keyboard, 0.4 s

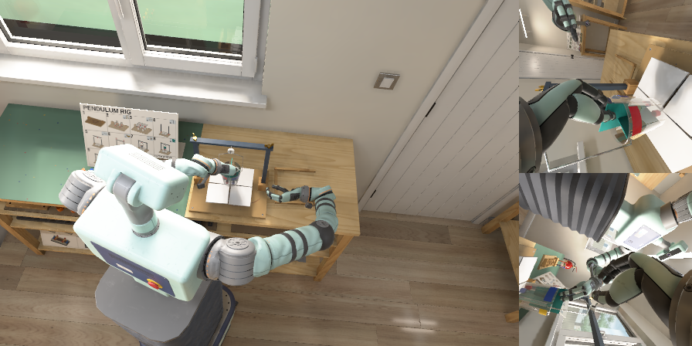R 135 1228 711, -75 25 61, -66 -33 -67, 22, tips 12 22 104, 20 56 105, 5 57 105. L -29 1280 820, 6 83 55, -100 3 6, 0, tips 12 -34 105, 20 -46 105, 6 -46 106. Base. Camera 1486, 6 84 54, 100 -7 0

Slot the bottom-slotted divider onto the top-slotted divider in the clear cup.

L> a1 f9
